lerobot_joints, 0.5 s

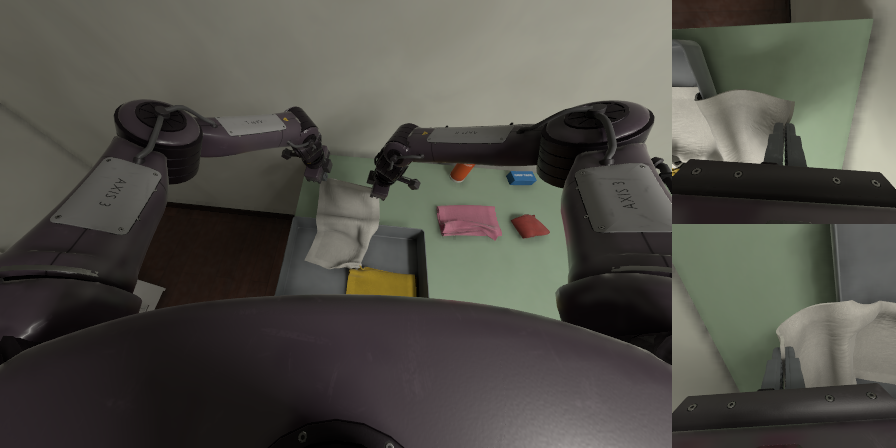R joints 87 25 -120 78 -47 -10 69, 592 -141 202, 30 2 -95, -92 27 -28, 3. L joints 85 8 -121 54 -43 8 37, 647 42 209, 25 -18 -95, 92 -27 29, 2. Torso joints 931. Base. Head 0 62. Camera 123 -1 842, 46 0 -89, 0 -100 0
{"right_j1.pos": 86.7, "right_j2.pos": 25.1, "right_j3.pos": -120.2, "right_j4.pos": 78.2, "right_j5.pos": -47.2, "right_j6.pos": -10.4, "right_j7.pos": 69.4, "right_grip.pos": 3, "left_j1.pos": 84.6, "left_j2.pos": 7.9, "left_j3.pos": -120.8, "left_j4.pos": 54.4, "left_j5.pos": -43.2, "left_j6.pos": 7.7, "left_j7.pos": 37.3, "left_grip.pos": 2, "t1.pos": 930.6, "forward.pos": 0.0, "left.pos": 0.0, "turn_left.pos": 0.0, "pan.pos": 0.0, "tilt.pos": 62.0}

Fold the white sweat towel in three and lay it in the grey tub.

{"right_j1.pos": 92.8, "right_j2.pos": 28.4, "right_j3.pos": -117.7, "right_j4.pos": 86.1, "right_j5.pos": -55.0, "right_j6.pos": -5.4, "right_j7.pos": 74.0, "right_grip.pos": 0, "left_j1.pos": 91.4, "left_j2.pos": 12.1, "left_j3.pos": -117.7, "left_j4.pos": 64.1, "left_j5.pos": -52.4, "left_j6.pos": 10.1, "left_j7.pos": 40.2, "left_grip.pos": 0, "t1.pos": 930.6, "forward.pos": -0.2, "left.pos": 0.2, "turn_left.pos": 0.0, "pan.pos": 0.0, "tilt.pos": 62.0}
